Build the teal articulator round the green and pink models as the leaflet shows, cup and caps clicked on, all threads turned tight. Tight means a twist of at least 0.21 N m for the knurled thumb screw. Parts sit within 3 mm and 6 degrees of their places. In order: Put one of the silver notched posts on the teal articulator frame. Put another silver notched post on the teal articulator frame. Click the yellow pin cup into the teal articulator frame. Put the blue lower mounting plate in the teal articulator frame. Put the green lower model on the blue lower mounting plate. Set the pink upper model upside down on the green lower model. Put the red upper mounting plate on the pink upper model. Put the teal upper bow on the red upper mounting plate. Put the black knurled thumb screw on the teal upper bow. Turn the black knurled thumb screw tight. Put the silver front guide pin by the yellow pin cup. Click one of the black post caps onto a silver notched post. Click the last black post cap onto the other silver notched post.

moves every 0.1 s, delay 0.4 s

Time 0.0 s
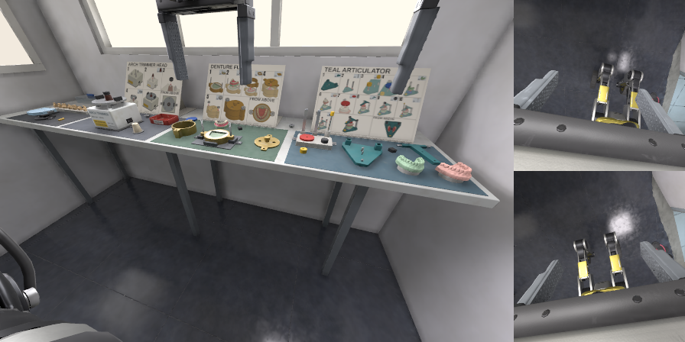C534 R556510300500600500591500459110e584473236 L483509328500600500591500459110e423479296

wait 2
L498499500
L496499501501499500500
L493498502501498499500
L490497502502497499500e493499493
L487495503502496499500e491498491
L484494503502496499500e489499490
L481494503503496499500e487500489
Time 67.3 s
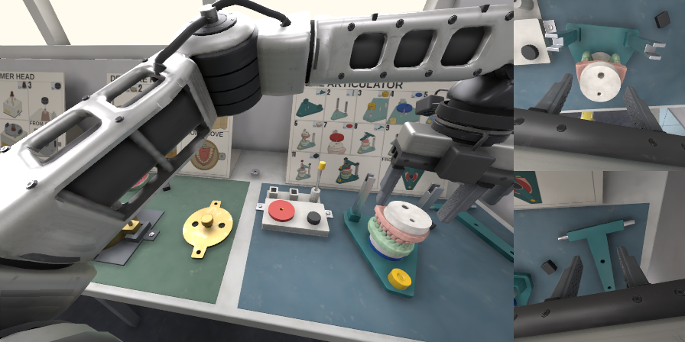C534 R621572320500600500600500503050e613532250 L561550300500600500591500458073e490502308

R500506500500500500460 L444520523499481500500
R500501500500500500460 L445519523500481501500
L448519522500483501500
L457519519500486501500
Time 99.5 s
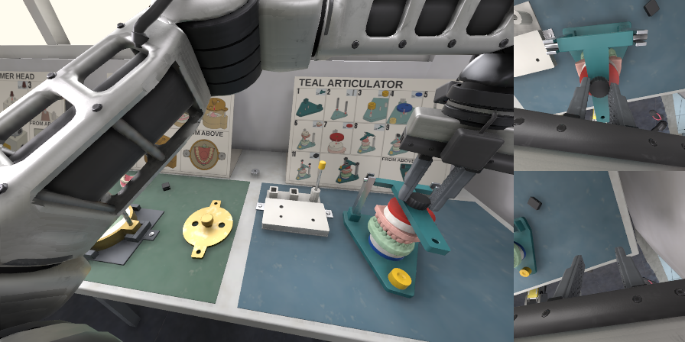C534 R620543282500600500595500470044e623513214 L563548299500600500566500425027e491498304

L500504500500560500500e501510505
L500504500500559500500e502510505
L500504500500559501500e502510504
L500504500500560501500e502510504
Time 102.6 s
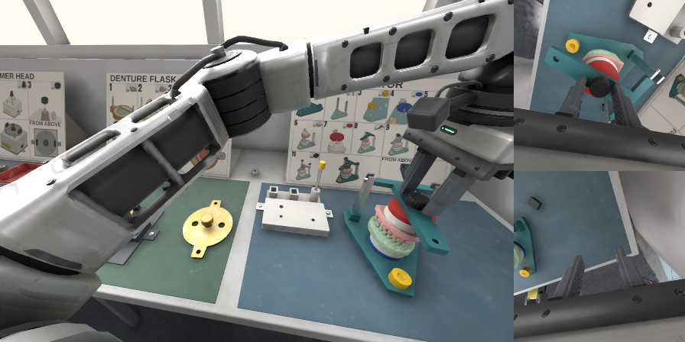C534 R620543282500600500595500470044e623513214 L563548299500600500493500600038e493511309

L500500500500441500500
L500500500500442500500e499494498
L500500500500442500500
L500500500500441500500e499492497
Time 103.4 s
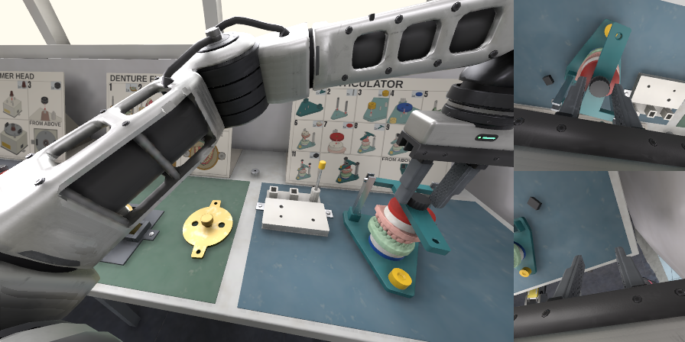C534 R620543282500600500595500470044e623513214 L563548299500600500400500497038e492506308

L500500500500441500500
L500500500500441500500e499491496
L500500500500441500500
L500500499500442500500e499490494
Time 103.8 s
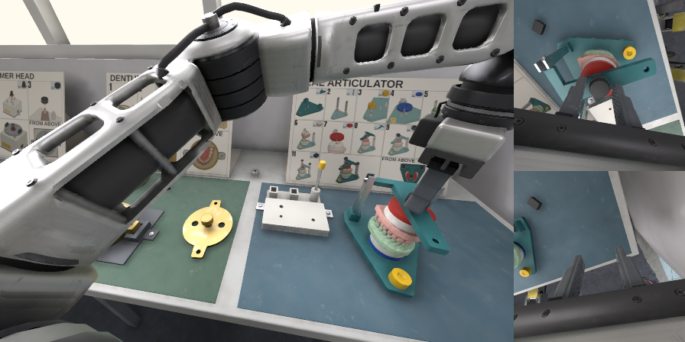C534 R620543282500600500595500470044e623513214 L563548299500600500439500421038e492503307

L500500500499442500500
L500500500500442500500e499490494
L500500500500441500500
L500500499500441500500e499490493
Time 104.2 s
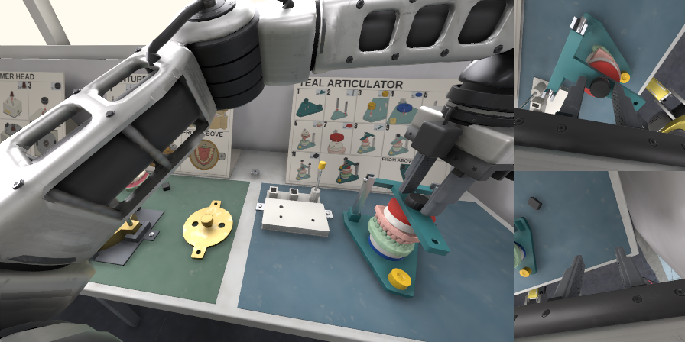C534 R620543282500600500595500470044e623513214 L563548299500600500522500403038e491499305

L500500500500442500500
L500500500500442500500e499489492
L500500500500441500500
L500500500500441500500e499489490
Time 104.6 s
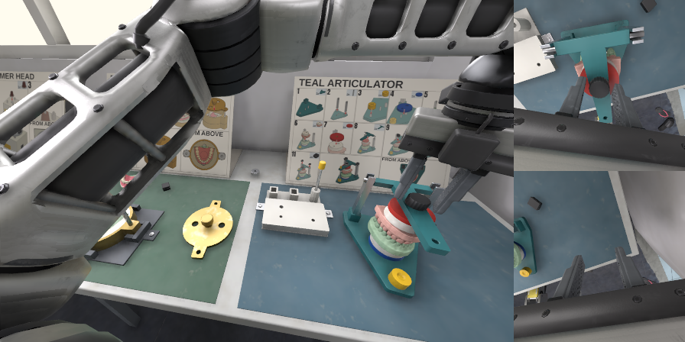C534 R620543282500600500595500470044e623513214 L563548299500600500589500455038e491495302

L500500500500443500500
L500499500500452500500
L500500500500463499481e501492492
L500500501500479500500
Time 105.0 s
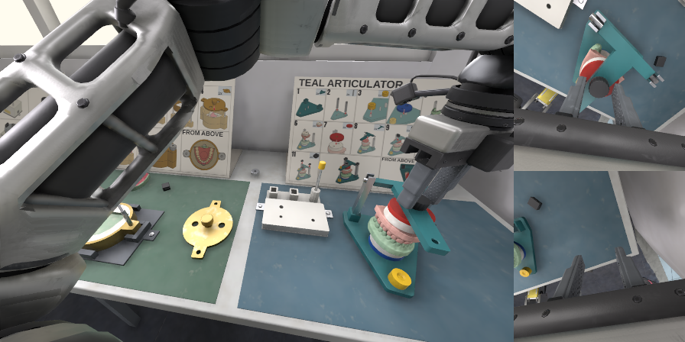C534 R620543282500600500595500470044e623513214 L563548299499600500592501540038e491491298

L500500500500493500500
hold
hold
L500501500
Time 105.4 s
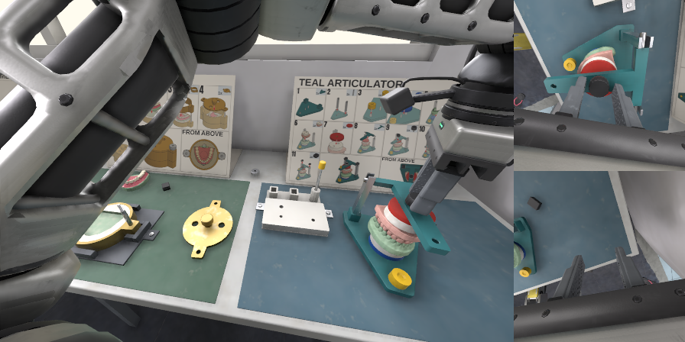C534 R620543282500600500595500470044e623513214 L563548299500600500548500587027e491487295

L500503500500502500500
L500504500500512500500
L500504500500526500500
L500504500500541500500
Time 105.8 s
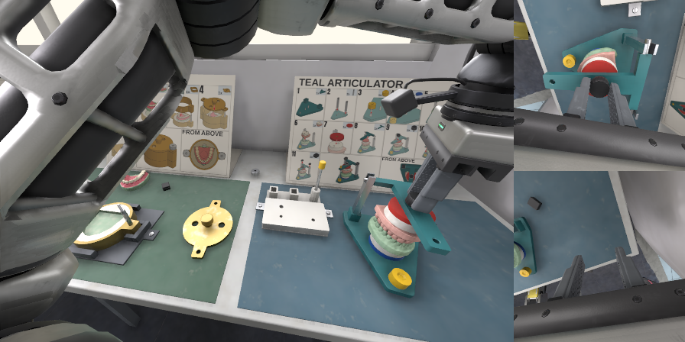C534 R620543282500600500595500470044e623513214 L563548299500600500546500589026e491487295

L500504500500552500500e500510510
L500504500500558500500e500510509
L500504500500560500500e500511509
L500504500500560500500e500512510
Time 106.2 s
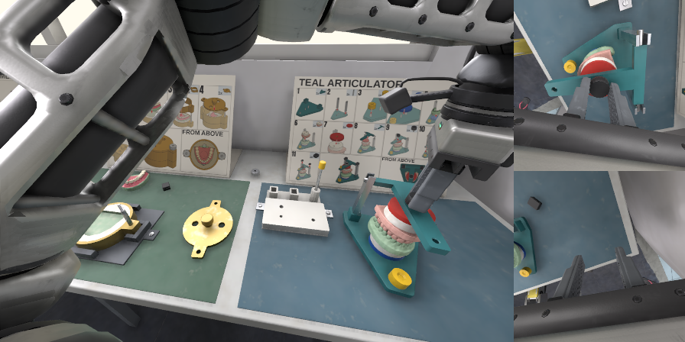C534 R620543282500600500595500470044e623513214 L563548299500600500574500567026e491490298

L500504500500559500500e501512509
L500504500500559500500e501511508
L500504500500560500500e501511508
L500504500500560500500e501511508
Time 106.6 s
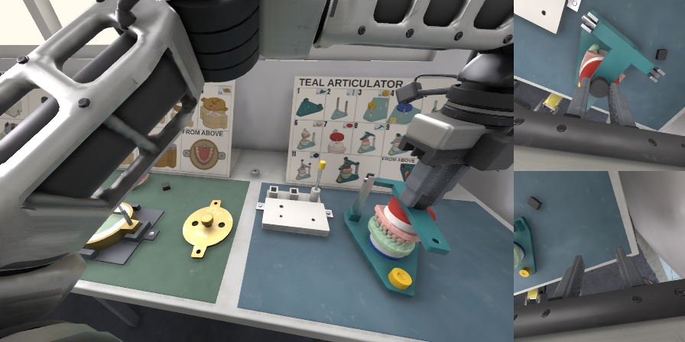C534 R620543282500600500595500470044e623513214 L563548299500600500599500486026e491494301

L500504500500559500500e501511507
L500504500500559500500e501511506
L500504500500560500500e500511506
L500504500500560500500e501511506
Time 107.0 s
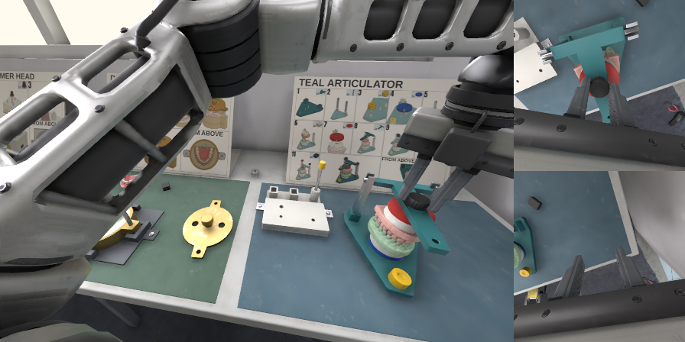C534 R620543282500600500595500470044e623513214 L563548299500600500553500415026e491498304

L500504500500559500500e502510505
L500504500500559500500e501510505
L500504500500560500500e502509504
L500504500500560500500e501509504
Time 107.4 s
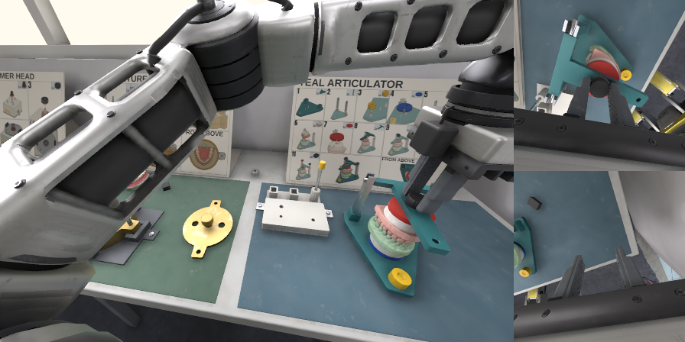C534 R620543282500600500595500470044e623513214 L563548299500600501468501405026e492502307

L500504500500559500500e503508503
L500504500500559500500e502508503
L500504500500560500500e502509503
L500504500500560500500e502509503
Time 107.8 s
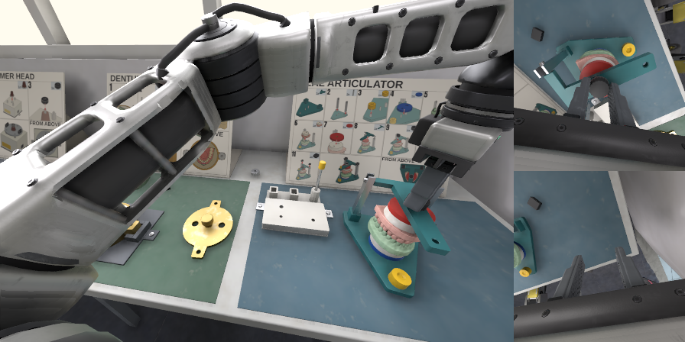C534 R620543282500600500595500470044e623513214 L563548299500600500407501464026e492505308

L500504500500559500500e502508503
L500504500500559500500e502509503
L500504500500558500500e502508502
L500504500500550500500e501507502
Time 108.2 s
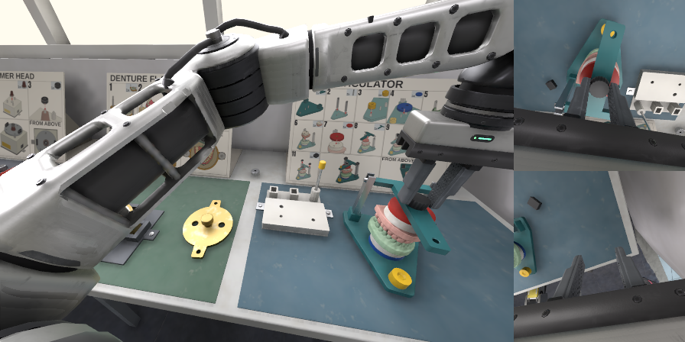C534 R620543282500600500595500470044e623513214 L563548299500600500413500549026e493508309

L500504500500538500500e502504501
L500504500500522500500
L500504500500509500500
hold
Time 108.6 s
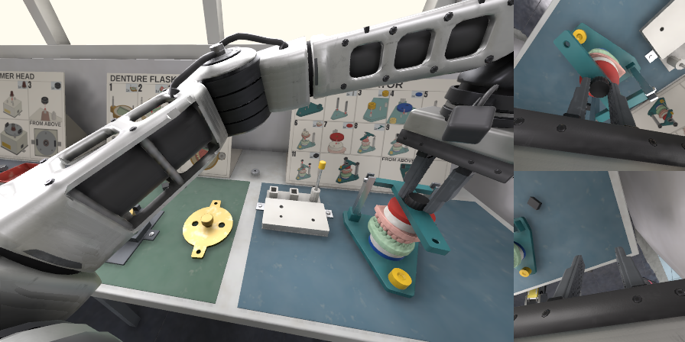C534 R620543282500600500595500470044e623513214 L563548299501600500476500597026e493511310

hold
L500500500
hold
hold
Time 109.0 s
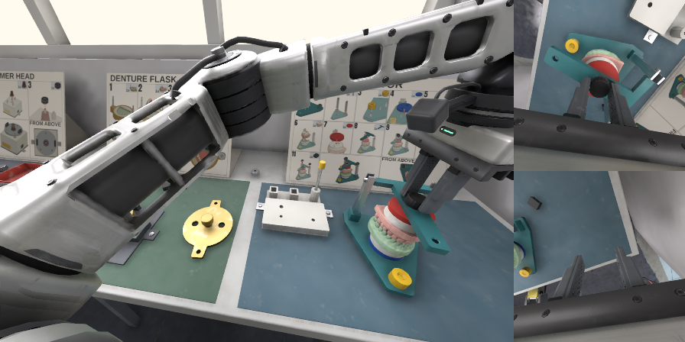C534 R620543282500600500595500470044e623513214 L563548299500600500496500600026e493511310

hold
L500500500500500500511
hold
L500500500500499500500
L500500500500491500500
L500500500500479500500
L500500500500464500500
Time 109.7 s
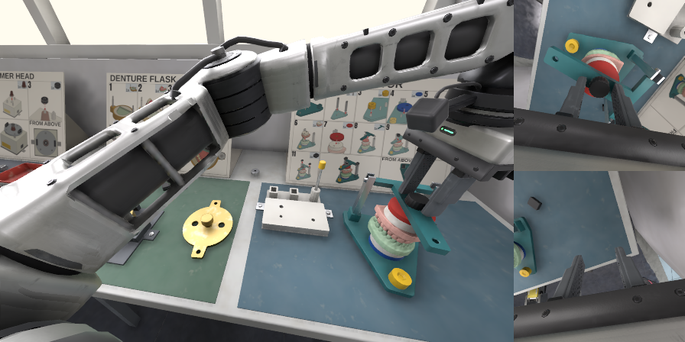C534 R620543282500600500595500470044e623513214 L563548299500600500496500600037e493511310

L500500500500452500500e499494499
L500500500500446500500
L500500500500444500500
L500500500500444500500e499494498
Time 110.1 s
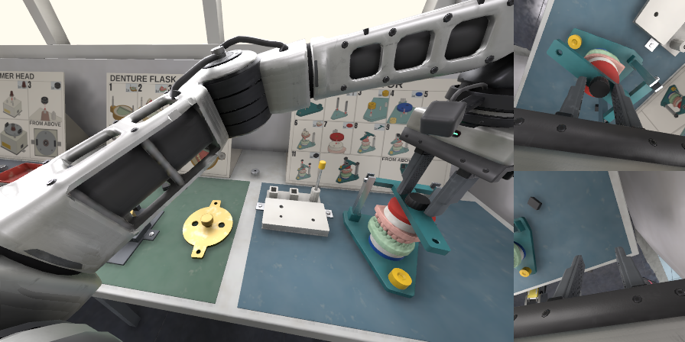C534 R620543282500600500595500470044e623513214 L563548299500600500465500594037e493511309

L500500500500444500500
L500500500500444500500e499492497
L500500501500444500500
L500500500500444500500
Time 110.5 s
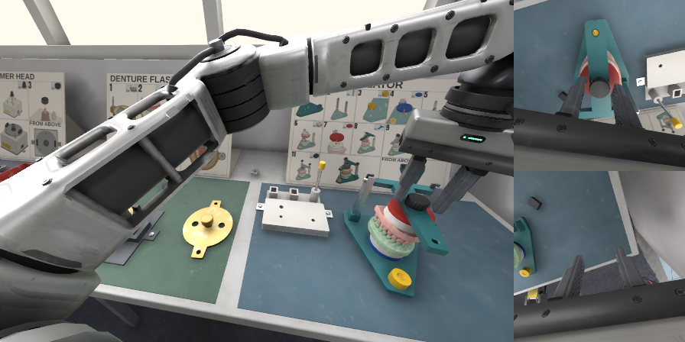C534 R620543282500600500595500470044e623513214 L563548299500600500408500538037e493508309

L500500500500444500500e499492497
L500500500500444500500
L500499500500444500500e499491496
L500500500499444500500
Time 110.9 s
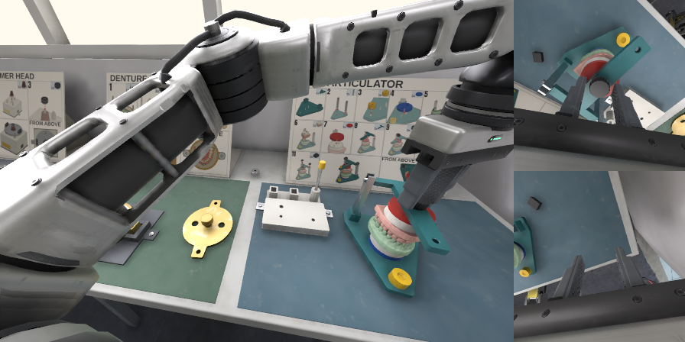C534 R620543282500600500595500470044e623513214 L563548299500600501410501457037e492506308

L500500500500444500500
L500500500500444500500e499491495
L500500500500444500500
L500500500500444500500e498490495
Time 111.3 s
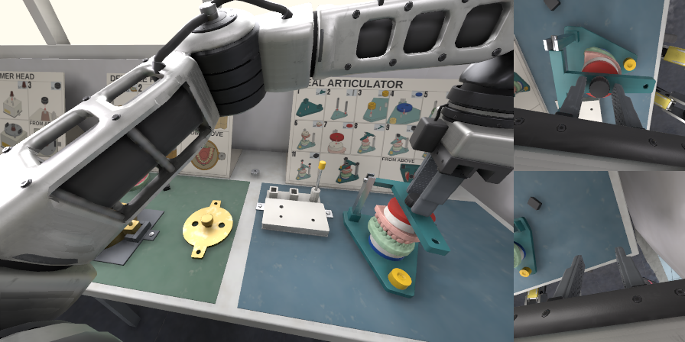C534 R620543282500600500595500470044e623513214 L563548299500600500472500404037e492502306

L500500500500445500500
L500500499500445500500
L500500499500444500500e499490493
L500500500500444500500
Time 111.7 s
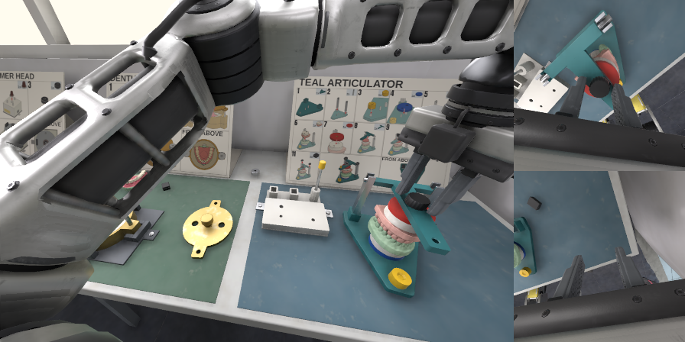C534 R620543282500600500595500470044e623513214 L563548300500600500553500415037e491498304

L500500500500445500500e499490492
L500500501500452500500
L500500500500462499481
L500500500500477499500
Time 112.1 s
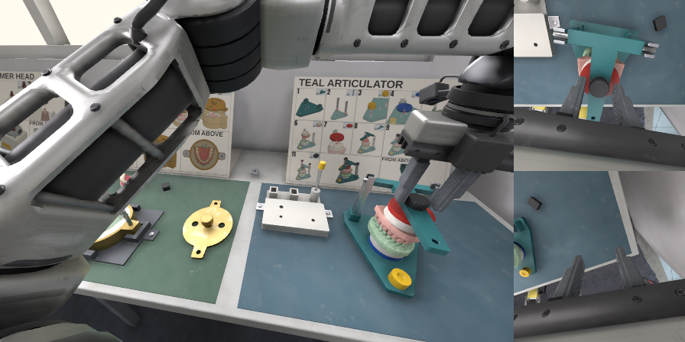C534 R620543282500600500595500470044e623513214 L563548299499600500599501483037e491494302

L500500500500491500500
hold
hold
L500501500500500500500
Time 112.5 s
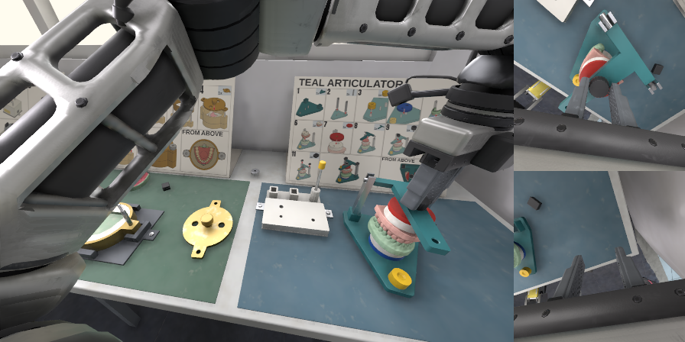C534 R620543282500600500595500470044e623513214 L563548299500600500592500539026e491492300

L500503500
L500504500500509500500
L500504500500523500500e500503502
L500504500500538500500e500505504
L500504500500550500500e501509507
L500504500500557500500e501512509
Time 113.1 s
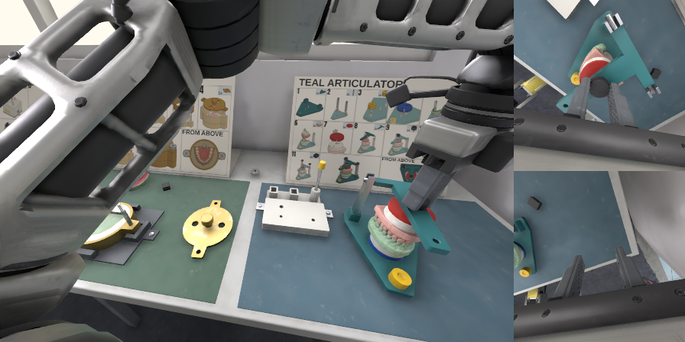C534 R620543282500600500595500470044e623513214 L563548299500600500592500539026e491492300

L500504500500559500500e501511508
L500504500500559500500e501511508
L500504500500558500500e501512508
L500504500500558500500e503512507
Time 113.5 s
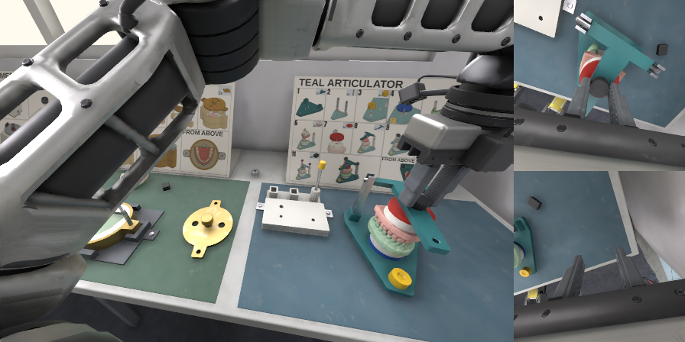C534 R620543282500600500595500470044e623513214 L563548299500600500598500479026e491495302

L500504500500559501500e502511505
L500504500500559501500e502510505
L500504500500559500500e501509505
L500503500500559500500e501510505
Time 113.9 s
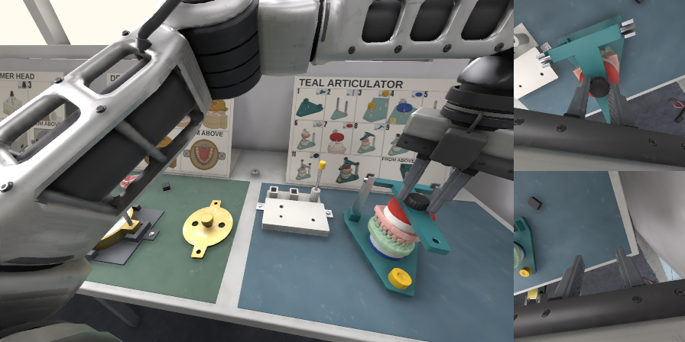C534 R620543282500600500595500470044e623513214 L563548299500600500548500412026e491499305

L500503500500559500500
L500504500500559500500e502509504
L500504500500559501500e502508502
L500504500500552501500e502507502
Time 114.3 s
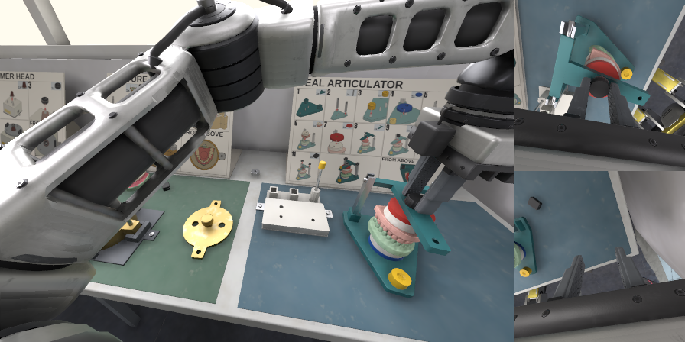C534 R620543282500600500595500470044e623513214 L563548299500600500464500407026e492503307

L500503500500541500500
L500503500500526500500
hold
hold
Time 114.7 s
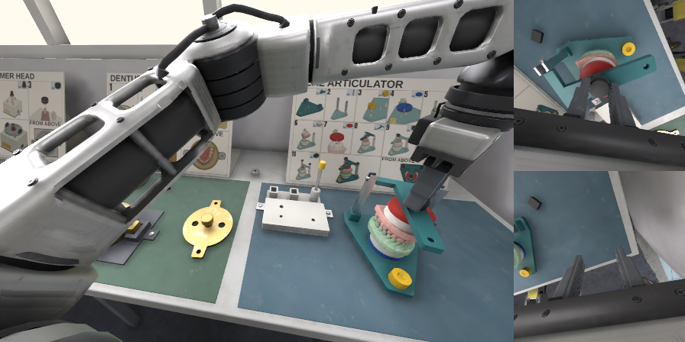C534 R620543282500600500595500470044e623513214 L563548299500600500406500465027e492506308

L500502500500497500500
L500502500500492500500
L500502500500493500500
L501501500
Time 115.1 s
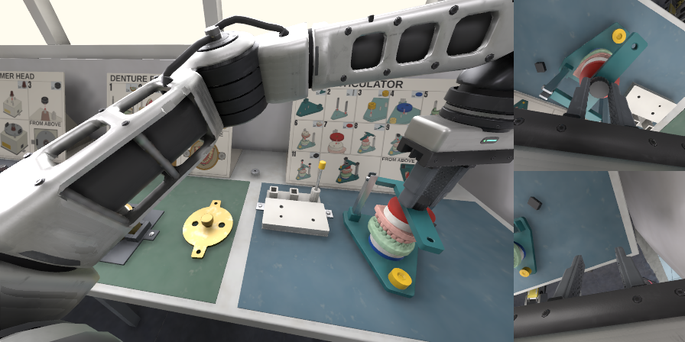C534 R620543282500600500595500470044e623513214 L563549300500600500400500493026e492507309

hold
hold
L501501500500500500514
hold
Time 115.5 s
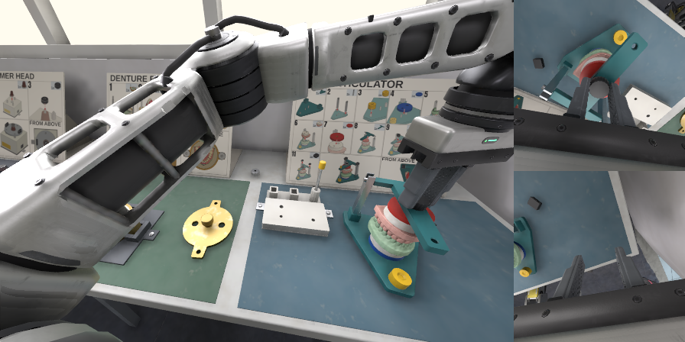C534 R620543282500600500595500470044e623513214 L563549299500600500401500485026e492507309

L500500500
hold
R500501501500499500500 L499498500
R497503505500491500500 L498487503
